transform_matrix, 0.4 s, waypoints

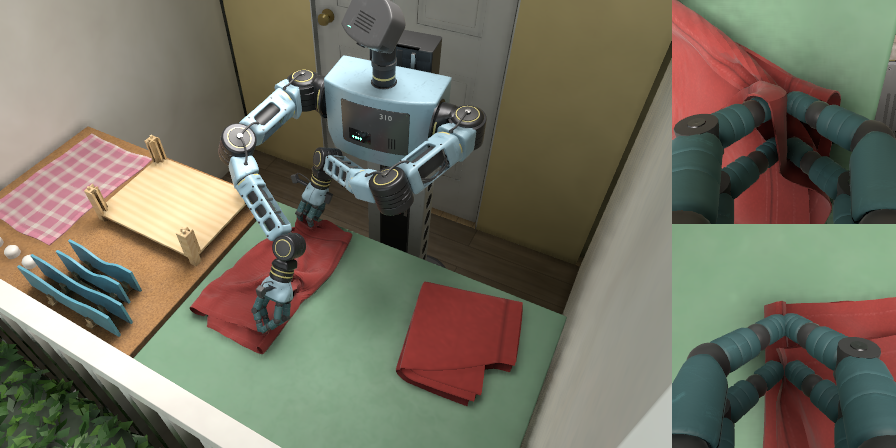R 637 -87 56, 64 -6 -77, -9 -100 0, 0, tips 19 -4 131, 19 5 132, -19 8 130, -19 -8 130. L 257 -168 44, 34 -22 -91, -94 1 -35, 0, tips 19 7 128, 19 -7 129, -19 -6 129, -19 7 129. Base. Camera 1221 473 1282, -59 -33 -74, -43 90 -6
right matrix: 0.762 -0.091 0.641 0.637 -0.071 -0.996 -0.057 -0.087 0.644 -0.002 -0.765 0.056; gripper: 0.000; thumb: 0.019 -0.004 0.131; index: 0.019 0.005 0.132; middle: -0.019 0.008 0.130; ring: -0.019 -0.008 0.130
left matrix: -0.084 -0.936 0.343 0.257 -0.975 0.007 -0.222 -0.168 0.206 -0.353 -0.913 0.044; gripper: 0.000; thumb: 0.019 0.007 0.128; index: 0.019 -0.007 0.129; middle: -0.019 -0.006 0.129; ring: -0.019 0.007 0.129
base: 0.000 0.000 0.000

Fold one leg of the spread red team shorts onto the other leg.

right matrix: 0.758 -0.080 0.647 0.650 -0.062 -0.997 -0.051 -0.074 0.649 -0.002 -0.761 0.085; thumb: 0.019 0.019 0.115; index: 0.019 -0.033 0.104; middle: -0.019 -0.024 0.108; ring: -0.019 0.024 0.108
left matrix: -0.085 -0.936 0.343 0.257 -0.975 0.008 -0.222 -0.168 0.205 -0.353 -0.913 0.044; thumb: 0.019 -0.010 0.119; index: 0.019 0.021 0.110; middle: -0.019 0.021 0.110; ring: -0.019 -0.021 0.111
